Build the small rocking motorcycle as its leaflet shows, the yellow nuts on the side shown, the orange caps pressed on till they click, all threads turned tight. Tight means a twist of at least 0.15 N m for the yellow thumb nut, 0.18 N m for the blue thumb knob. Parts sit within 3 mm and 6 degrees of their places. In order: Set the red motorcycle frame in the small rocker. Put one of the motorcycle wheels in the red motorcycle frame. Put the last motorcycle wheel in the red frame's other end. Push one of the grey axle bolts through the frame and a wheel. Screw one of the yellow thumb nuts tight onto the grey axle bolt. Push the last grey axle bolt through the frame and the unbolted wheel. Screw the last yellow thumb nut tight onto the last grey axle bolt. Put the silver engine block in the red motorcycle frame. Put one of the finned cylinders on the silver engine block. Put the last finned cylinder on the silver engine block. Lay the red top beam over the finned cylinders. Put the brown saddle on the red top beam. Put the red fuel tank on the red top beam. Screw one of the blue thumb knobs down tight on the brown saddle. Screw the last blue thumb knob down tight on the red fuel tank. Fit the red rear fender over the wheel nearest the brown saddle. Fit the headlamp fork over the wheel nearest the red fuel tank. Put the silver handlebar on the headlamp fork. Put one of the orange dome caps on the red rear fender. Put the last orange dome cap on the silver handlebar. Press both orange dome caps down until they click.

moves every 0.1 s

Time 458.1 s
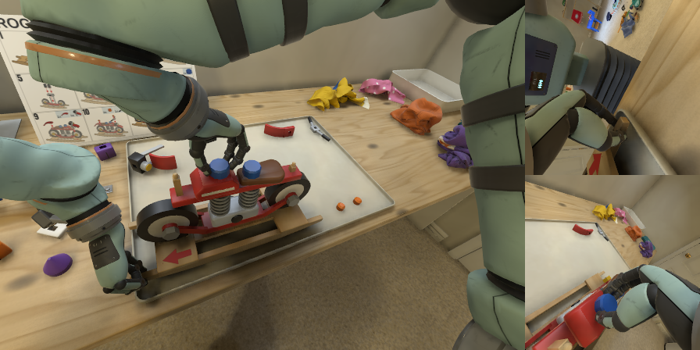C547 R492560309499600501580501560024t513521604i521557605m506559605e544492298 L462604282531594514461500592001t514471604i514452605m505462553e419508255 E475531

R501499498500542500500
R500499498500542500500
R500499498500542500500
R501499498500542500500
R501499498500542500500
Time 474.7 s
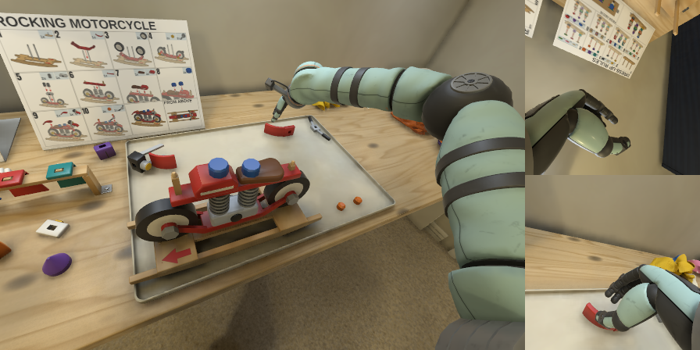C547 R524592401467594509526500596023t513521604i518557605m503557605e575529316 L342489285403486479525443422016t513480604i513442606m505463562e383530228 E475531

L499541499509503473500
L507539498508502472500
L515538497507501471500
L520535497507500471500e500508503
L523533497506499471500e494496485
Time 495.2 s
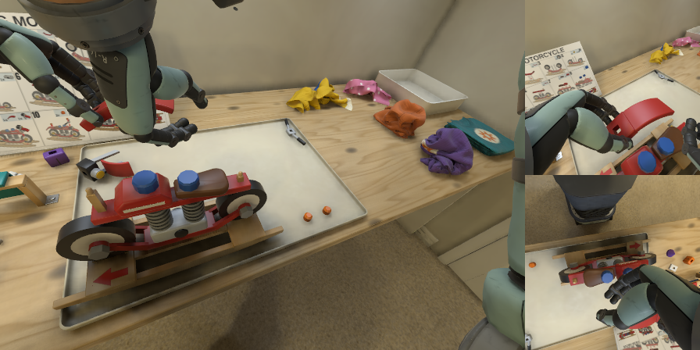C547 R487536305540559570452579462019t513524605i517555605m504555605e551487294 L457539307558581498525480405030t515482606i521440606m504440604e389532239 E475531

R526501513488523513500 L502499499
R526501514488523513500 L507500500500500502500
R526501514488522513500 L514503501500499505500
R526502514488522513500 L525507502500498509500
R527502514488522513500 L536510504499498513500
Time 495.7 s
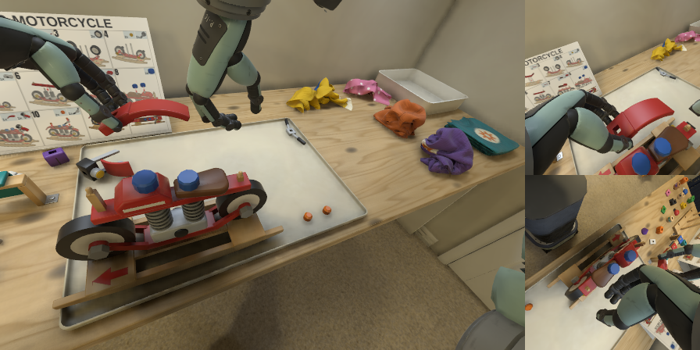C547 R501538312545583534420554474019t513524605i517555605m504555605e572493298 L463541308552585498527481406030t515482606i521440606m504440604e393529244 E475531

R527502514488522514500 L545514506499498516500
R527502514488522514500 L550516506499498518500
R527502514488522513500 L551516506499498519500
R527502513488522513500 L550516506500497519500e561482529
R527502512488522513500 L544517504500497516500
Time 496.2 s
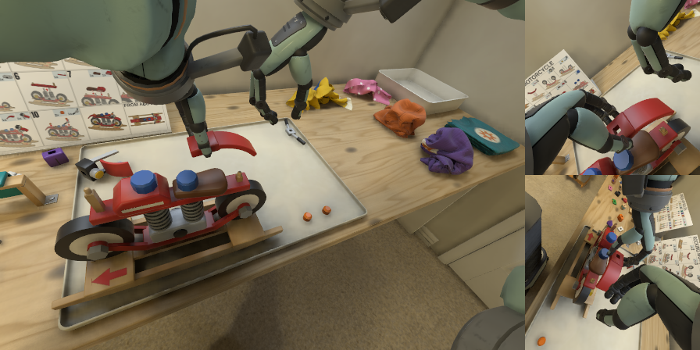C547 R515540319527596497404527503019t513524605i517555605m504555605e593504296 L488551312520598497536490407030t515482606i521440606m504440604e420516260 E475531

R526502512488522513500 L536517503500498513500
R526503513488522513500 L524516502500499509500
R526503513488522513500 L513513500500500504500
R526503512488522513500 L505509499501500501500
R526503511488522513500 L500505499
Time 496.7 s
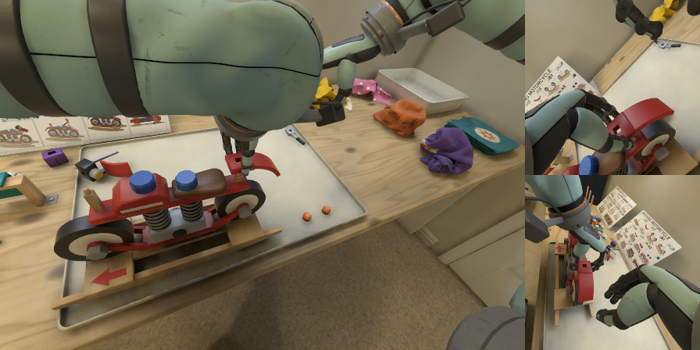C547 R529543326493595468409507541019t513524605i517555605m504555605e610516288 L500560313505600497539495408030t515482606i521440606m504440604e436515265 E475531

R527503511489522513500 L499501498500500500500
R527504511489521513500 L500499498
R526504510489520512500
R523503509490518511500
R516501506493514508500
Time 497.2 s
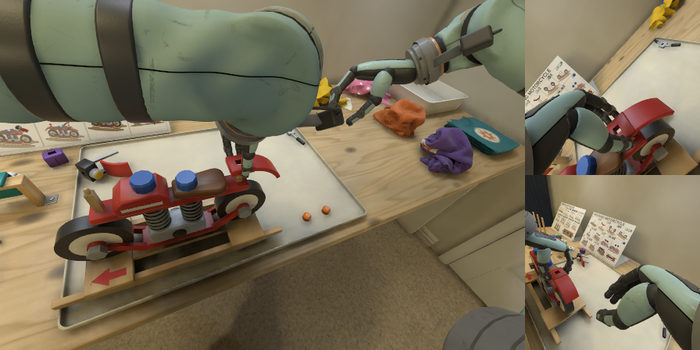C547 R542545331460582459429500570019t513524605i517555605m504555605e621526276 L500561313505600497539495408030t515482606i521440606m504440604e436516266 E475531

R509500503496509505500e505508494
R503499500498504502500e501505500
hold
R500499499
hold
hold
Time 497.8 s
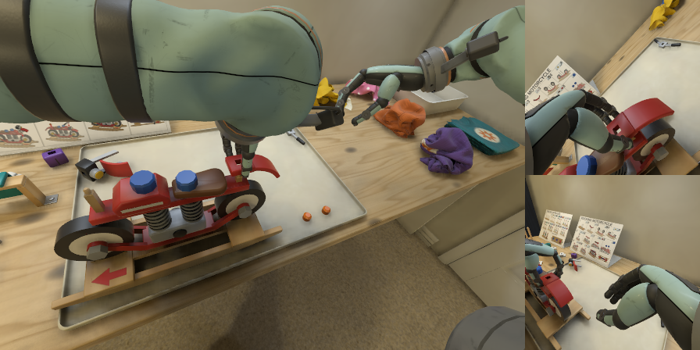C547 R545546333450577460437500578019t513524605i517555605m504555605e623528274 L500561313505600497539495408030t515482606i521440606m504440604e436516266 E475531

hold
R498497498 L499498498
R498497497 L498498498
hold
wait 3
L500500498500501499500
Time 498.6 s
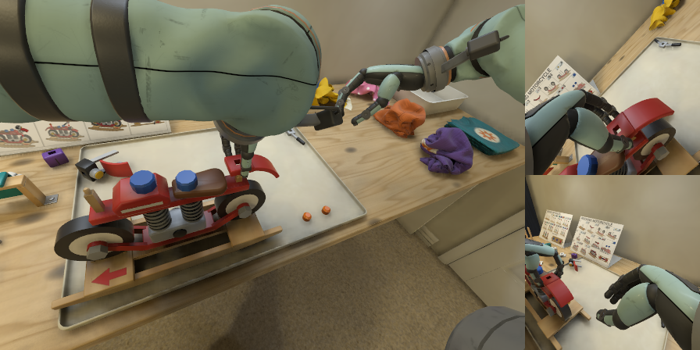C547 R545545333450577460437500578019t513524605i517555605m504555605e623528274 L499561313505600497539495408030t515482606i521440606m504440604e436516265 E475531

L501502497500502499500
L501503497
L501503498500501500500
L500503498
L499504499
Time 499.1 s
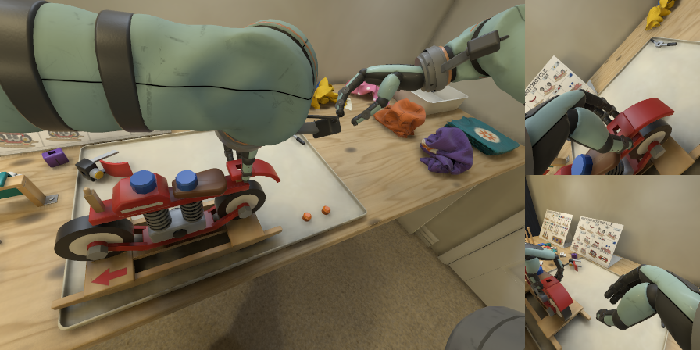C547 R545545333450577460437500578019t513524605i517555605m504555605e623528274 L500563313506600497537495407030t515482606i521440606m504440604e435517266 E475531

L499504499
L500504498
L500504498
L499504499
L499504499
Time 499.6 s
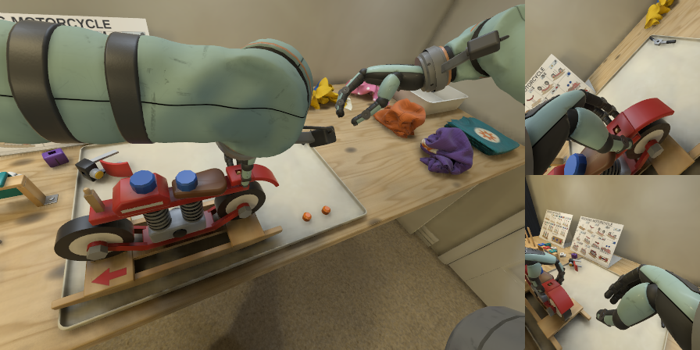C547 R545545333450577460437500578019t513524605i517555605m504555605e623528274 L500566313506600497537495407030t515482606i521440606m504440604e435519267 E475531

L500503498
L500502498
L500501499
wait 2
Lt501478494i499511497m500511496
Lt500492499i500504499m500504499
Lt500501500i500499500m500499500
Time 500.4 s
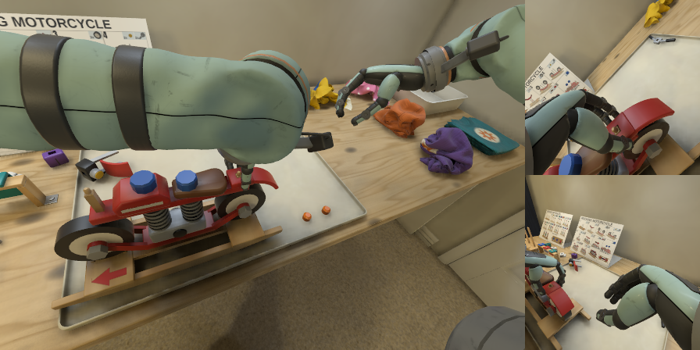C547 R545545333450577460437500578019t513524605i517555605m504555605e623528274 L500568313506600497537495407032t515484606i521439606m504439604e435520267 E475531

Lt500501500i500498500
L499499498t500501500i500498500m500498500
Lt500501500i500498500m500498500
Lt500505499i500495500m500494500
Lt499510498i499491500m500489501
Lt498507498i498493500
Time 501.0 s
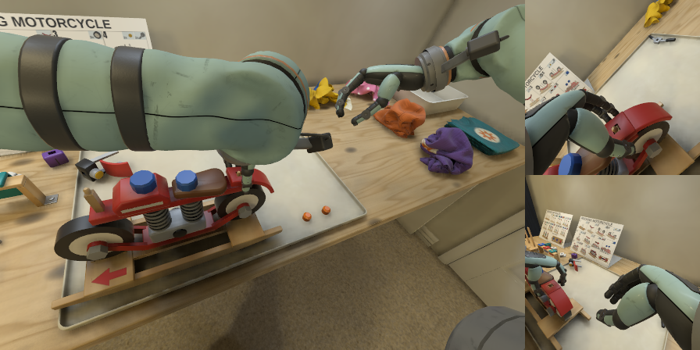C547 R545545333450577460437500578019t513524605i517555605m504555605e623528274 L500568313506600497537495407048t515491605i520431606m503430605e435520267 E475531

Lt498503499i498497500m500495501
Li498500500m500501500
Lt499499500m500503500
Lt500499500
L500497499t500499500
L500495499
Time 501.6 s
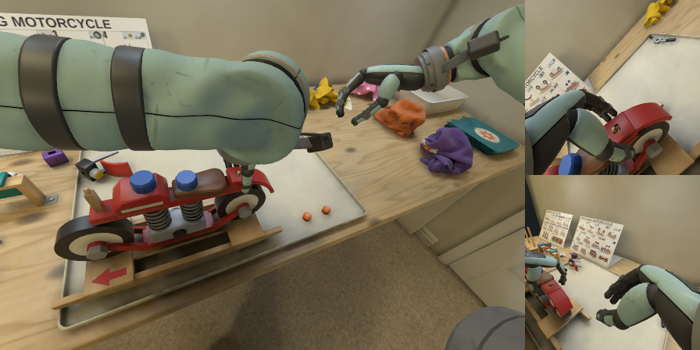C547 R545545333450577460437500578019t513524605i517555605m504555605e623528274 L500568313506600497537495407049t513492605i518430606m503430605e435520267 E475531

L499489498
L499482498
L500473498e501492497
L499466499
L498459500501500499500
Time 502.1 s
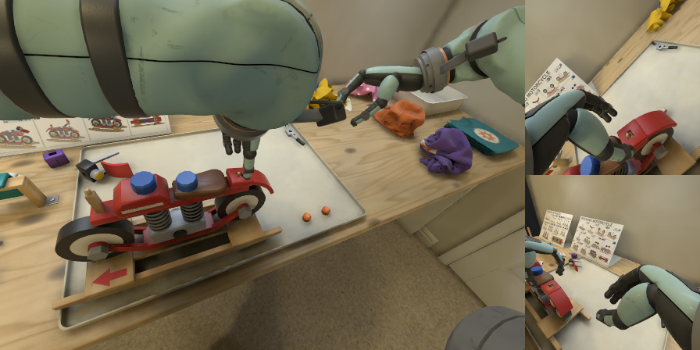C547 R545546333450577460437500578019t513524605i517555605m504555605e623528274 L500559313506600497537495407049t513491605i518430606m503430605e436515265 E475531

L496454503503498499500
L489454512507495497500
L482457521511492495500
L475464530515488493500
L470469536518485492500e490505500
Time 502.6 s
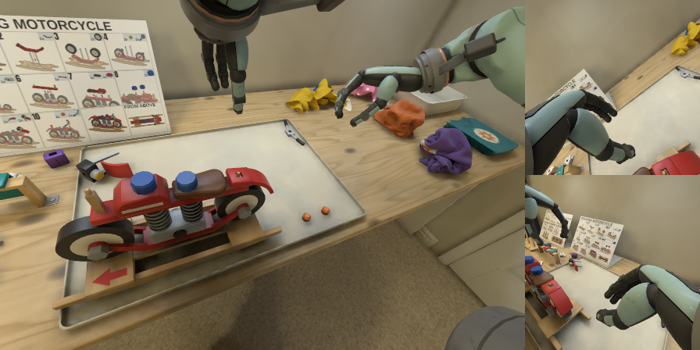C547 R545546333450577460437500578019t513524605i517555605m504555605e623528274 L493534324513598514549506413049t513491605i518430606m503430605e433506261 E475531

L468470538520485492500
L468470537521487492500
L467467534521489494500
L466465531522490495500
L466464530522492496500
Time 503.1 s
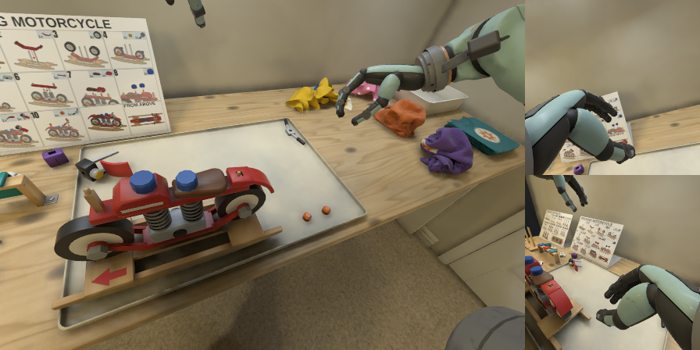C547 R545545333450577460437500578019t513524605i517555605m504555605e623528274 L475516345518583552569527433049t513491605i518430606m503430605e428508260 E475531

L466464530522493497500
R499499499 L466462529523495498500
L467460527523497500500
L467459525523500502500e496501499
L468459523523503504500
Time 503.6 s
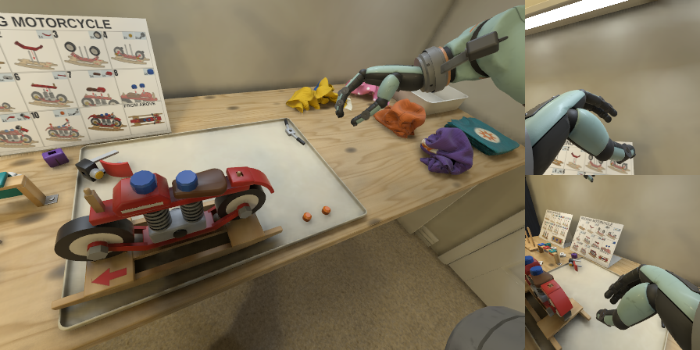C547 R545546333450577460437500578019t513524605i517555605m504555605e623528274 L456494362515556582574548453049t513491605i518430606m503430605e426509259 E475531

L470462520522507508500
L473470519518511511500
L478485515511515513500
L484501508503519515500
L489520500494520515500e484498492
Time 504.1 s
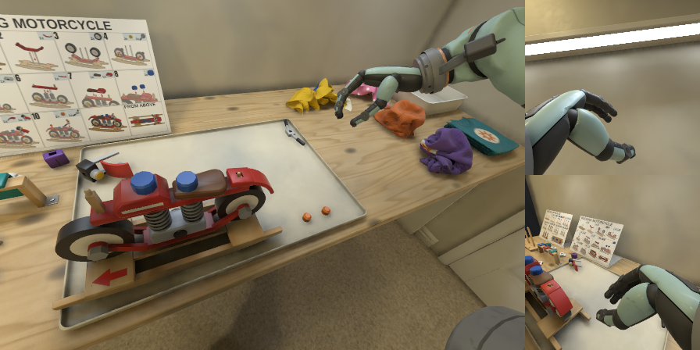C547 R545546333450577460437500578019t513524605i517555605m504555605e623528274 L444483373527540588551572452049t513491605i518430606m503430605e420511258 E475531

L491535493487519513500
L491543487482517510500
L491548481478514508500
L490552477476512507500
L489552474475510505500
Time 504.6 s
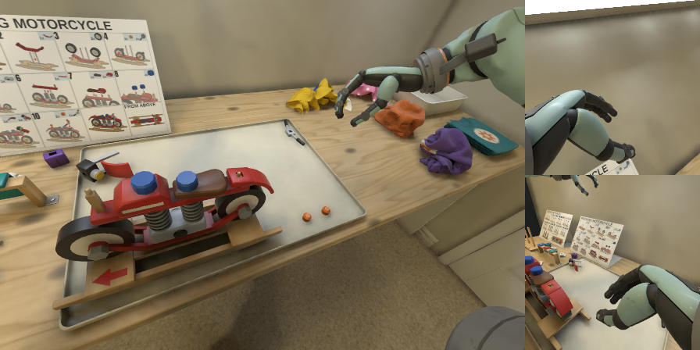C547 R545546333450577460437500578019t513524605i517555605m504555605e623528274 L439508366538571559521556420049t513491605i518430606m503430605e409513252 E475531

L487549470474508504500
L485547467474506504500
L483546465474504504500e488505493
L483545466475502503500e489503492
L486547471480501503500
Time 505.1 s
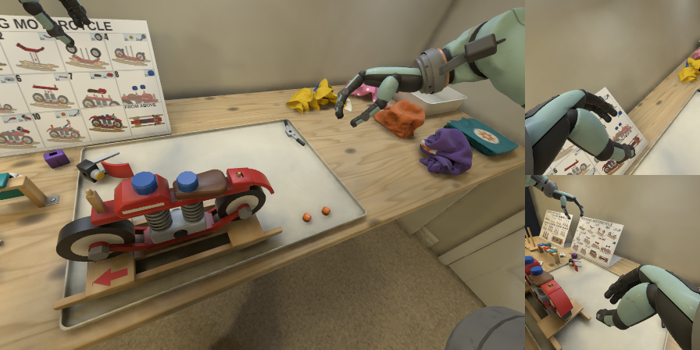C547 R545546333450577460437500578019t513524605i517555605m504555605e623528274 L430534348536591518511515402049t513491605i518430606m503430605e400517247 E475531

L489552479485501502500
L494555487490501501500
L498558493
L499560497
L500559498e495526504
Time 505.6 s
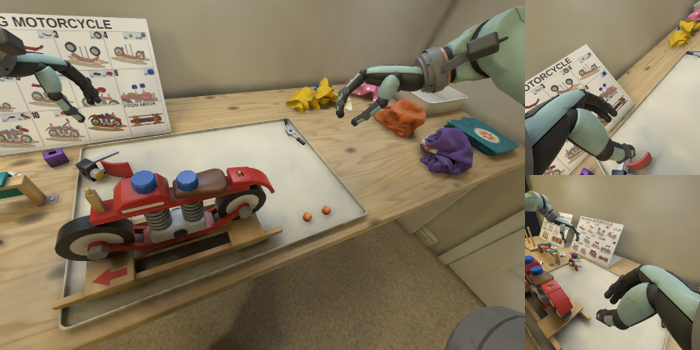C547 R545546333450577460437500578019t513524605i517555605m504555605e623528274 L427562342534594504510501400049t513491605i518430606m503430605e394528245 E475531

L501555498e498524505
L500549498e499524505
L500536498
L500522498
L500509498
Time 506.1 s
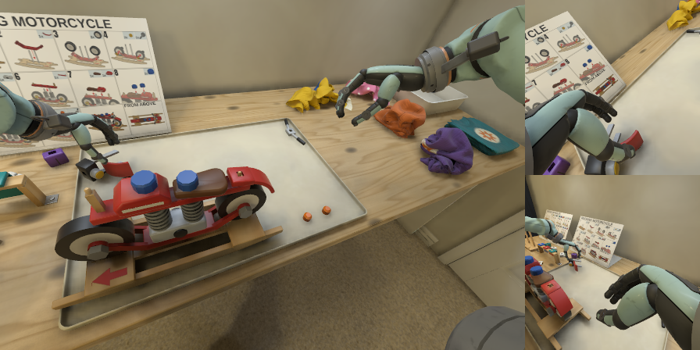C547 R545545333450577460437500578019t513524605i517555605m504555605e623528274 L427589341534594503509500400049t513491605i518430606m503430605e393538246 E475531

hold
hold
Lt500498500i500502500m500503500
Lt500492500i500508500m500509500
Lt500489500i500511500m500512500
Lt500489500i500511500m500510500
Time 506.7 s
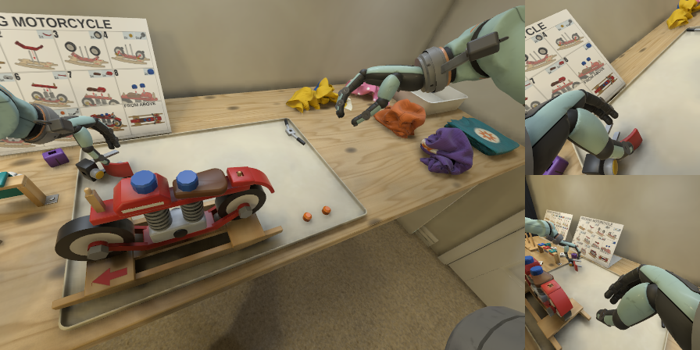C547 R545545333450577460437500578019t513524605i517555605m504555605e623528274 L427590341534594504509500400040t513487605i518434606m503435605e393538246 E475531

Lt500496500
Lt500496500
Lt500497499i500504499m500502499
Lt500492498i500505498m500503499
Lt500499500i500500499m500501500
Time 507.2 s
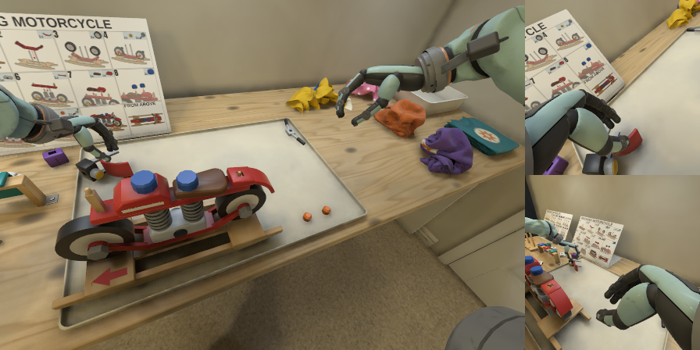C547 R545545333450577460437500578019t513524605i517555605m504555605e623528274 L427590341534594504509500400020t513477604i518446605m504444605e393538246 E475531

Li500498500m500499500
L500499499i500497501
L500501499m500499500
L499505498
L499511498
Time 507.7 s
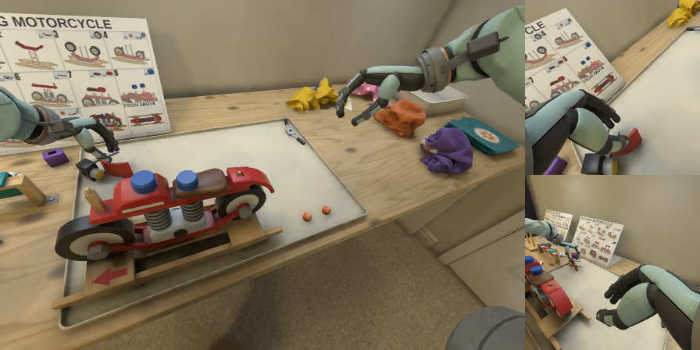C547 R545545333450577460437500578019t513524605i517555605m504555605e623528274 L427591341534594504509500400022t513478605i518444605m503443605e393539246 E475531

L500516498499499500500
L500517498
L500516498
L500511498
L500505498
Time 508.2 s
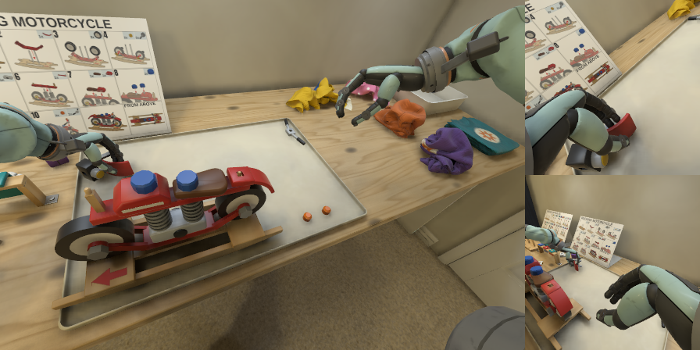C547 R545545333450577460437500578019t513524605i517555605m504555605e623528274 L427600341534594503510499401022t513478605i518444605m504443605e393543247 E475531

L500502498
hold
hold
Lt500496500i500502500m500502500
Lt500494500i500505500m500504500
Lm500504500
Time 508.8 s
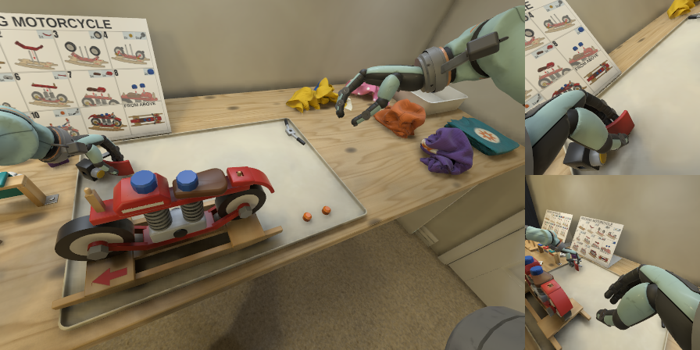C547 R545545333450577460437500578019t513524605i517555605m504555605e623528274 L427601341534594503510499401016t513474605i518446605m504446605e393544247 E475531

Lt500495500i500501500m500504500
Lt500495500i500499500m500504500
Lt500495500i500498500m500499500
Lt500495500m500499500
Lt500495500
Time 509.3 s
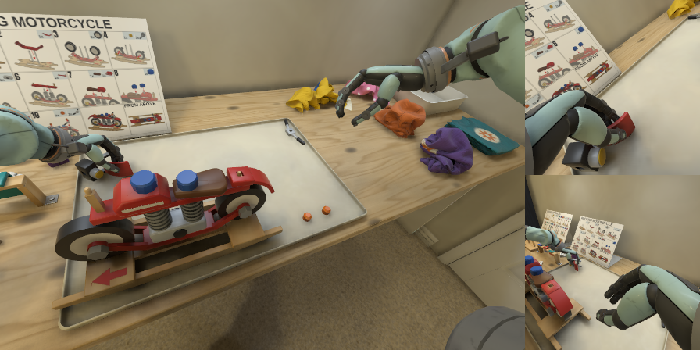C547 R545545333450577460437500578019t513524605i517555605m504555605e623528274 L427601341534594503510499401009t513468605i518445605m504448605e393544247 E475531

Li500501500
Lt500496498i500505499m500502499
Lt500492496i500507498m500504499
Lt500496498i500504499m500503499
Lt500496498
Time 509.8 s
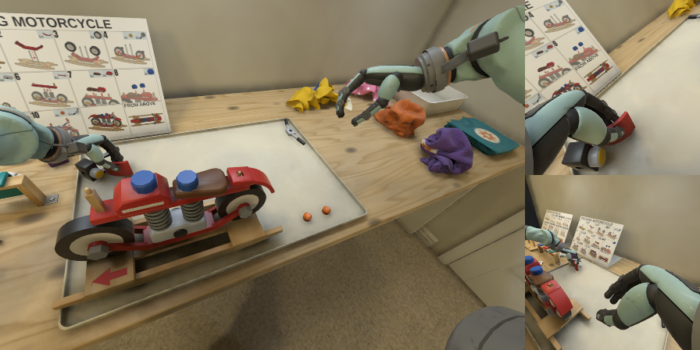C547 R545545333450577460437500578019t513524605i517555605m504555605e623528274 L427601341534594503510499401004t513465604i518448605m504448605e393544247 E475531

Lt500494498i499503499m500503499
Li499504499
Lt501493498
hold
Rt500498500i500503500m499502500 Lt501493497
Rt500492500i500508500m499508500 L500495499t501492497i500504499m500503499
Rt500487500i500513500m500513500 L500490499
Rt500483500i500517500m500516500 L500482497500501501500i500505499m500504499
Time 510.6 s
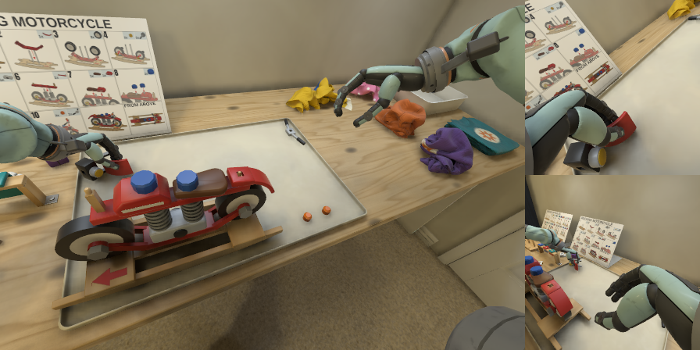C547 R545545333450577460437500578032t512518605i517562605m503562606e623528274 L427600341534594503510499401003t513464604i517448605m503449605e393543247 E475531

Rt500485500i500514500m500514500 L502475496500504503500
L505471494498509507500i500505498
L509471490496514511500t501492497i500506498e507482505
L512473488496518514500t501491497m500505498e509481506
L513476486495521516500t501490496
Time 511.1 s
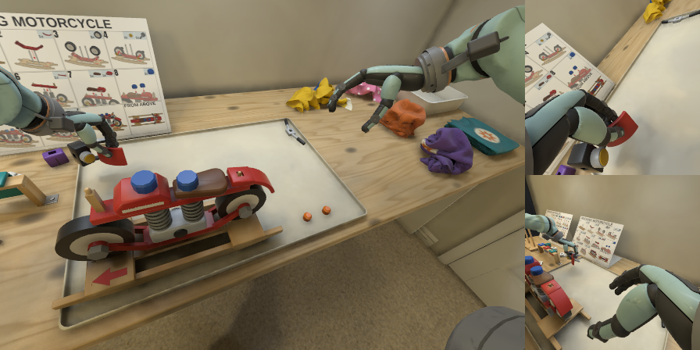C547 R545545333450577460437500578060t512503605i517576605m503576606e623528274 L430586337518598494490495401003t513464604i518449605m503449605e395534247 E475531

L514477485494523518500
L514477485494523518500
L514477485494522517500
R499497498 L514478484494522517500
R493496497500500499500 L514478484495523518500
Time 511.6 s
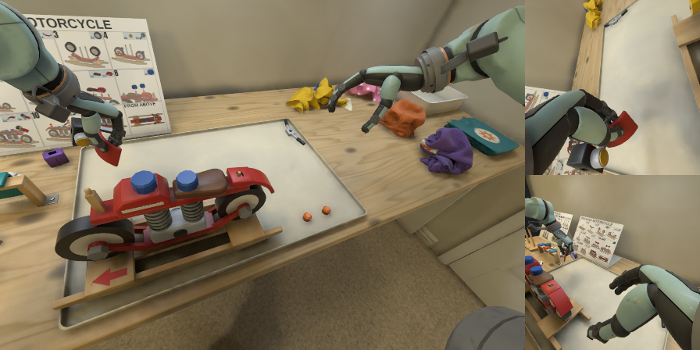C547 R545546333450577460437500578061t512502605i517576605m503576606e623528274 L436575330484597484457478412002t513464604i518449605m503449605e401525251 E475531

R485494495500500498500 L514478483495523518500
R472490493500500496500 L514479483494522518500
R459486491500501494500 L514479484494522518500
R451484489500501493500 L513479483494523518500t500491497i500506498
R447483488500501492500 L513479483494523517500e520482505
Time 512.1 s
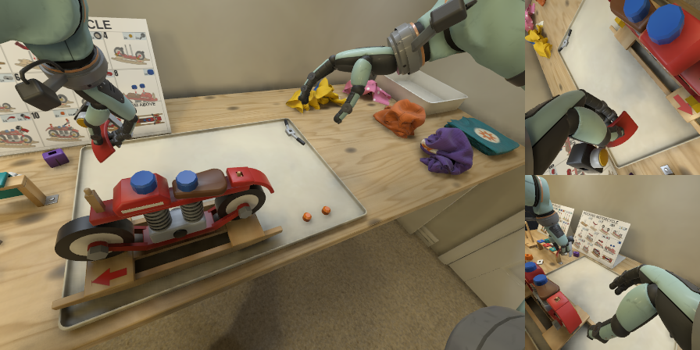C547 R528540330457581460438506578061t512502605i517576605m503576606e616521283 L443563321442581492435448444002t513464604i518449605m503449605e409515254 E475531

R445483487500501492500e465470528 L513479483494522517500
R445483487501501492500e459466525 L513480482494522518500
R446482487501502492500 L513480481495522518500
R445482487501502493500 L512480482495522517500
R445483488500501493500 L512479482494522517500
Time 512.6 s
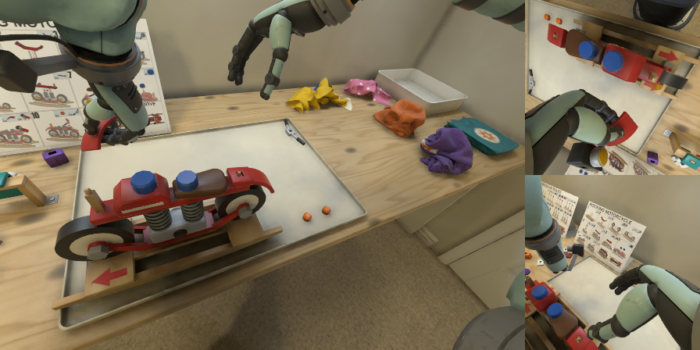C547 R501533324469586460441515579061t512502605i517576605m503576606e593503295 L449552313421560513439425475003t513464604i518449605m503449605e418505253 E475531

R446483488500501492500 L512479482494522518500
R450484489501501493500e444484512 L512480482495522518500
R455486489501501494500e449491510 L511480482495521517500
R468490492500501496500 L510481483495520516500
R480493495500501498500 L509482484495518515500
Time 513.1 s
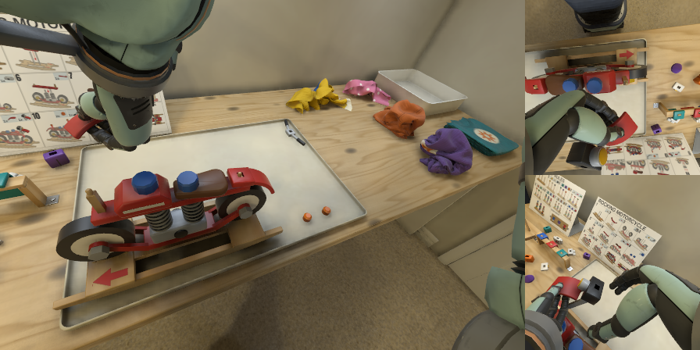C547 R474526319481590461445524580061t512502605i517576605m503576606e566494300 L456541305417535544464407505003t513464604i518449605m503449605e425496250 E475531

R492496497 L507487488496513511500
L505491493498508506500
L502495496499504503500
L500498498
hold
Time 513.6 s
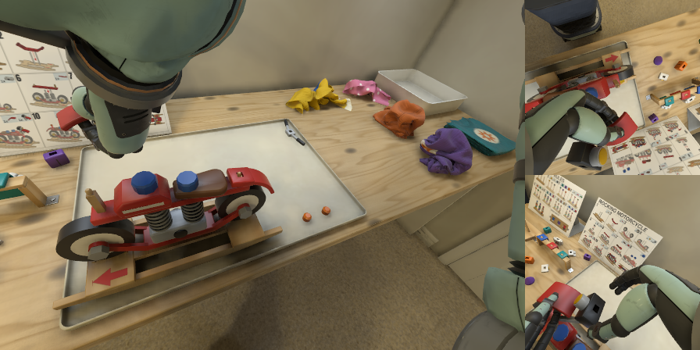C547 R471525318482590461446524580061t512502605i517576605m503576606e564493300 L458536302422525557480403515003t513464604i518449605m503449605e426494249 E475531

Lm501506497
hold
hold
hold
hold
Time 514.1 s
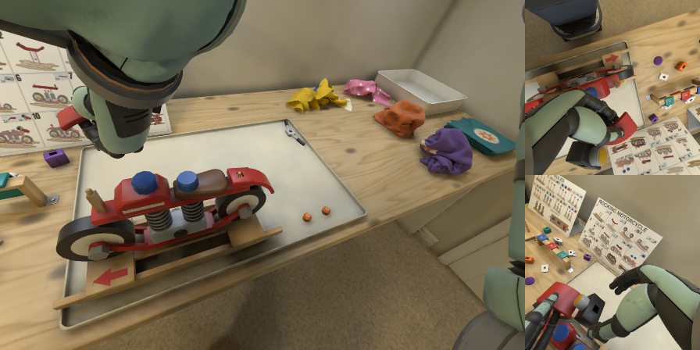C547 R471525319482590461446524580061t512502605i517576605m503576606e564493300 L458536302422525557480403515003t513464604i518450605m504449605e426494249 E475531

R500499499
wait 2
R499503498500498502500
R498508497500496505500
R498513495499496506500
R497516494499496506500
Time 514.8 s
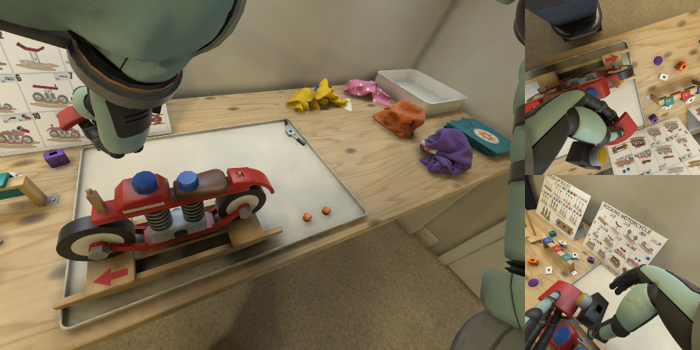C547 R470529318478589459441521578061t512502605i517576605m503576606e566496302 L458536302422525557480403515003t513464604i518450605m504449605e426494249 E475531

R496515494500497504500
R496512493 Lt502491496
R497508493
R498504495
R499501498
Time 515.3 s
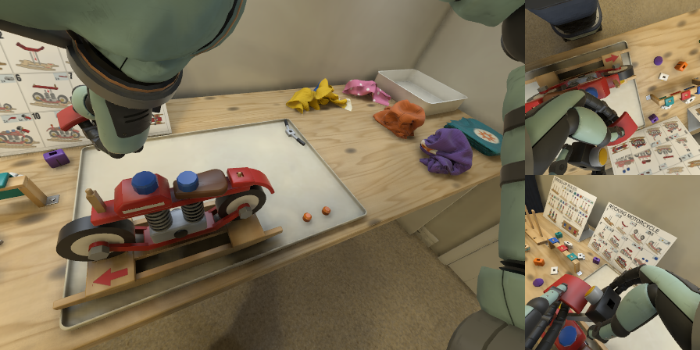C547 R469535315476588459438519576061t512502605i517576605m503576606e567499304 L458536302422525557480403515003t513465604i518450605m504449605e426494249 E475531

R500500499
hold
hold
Rt501506500i500494500m500494500
Rt503519500i501486500m500488500
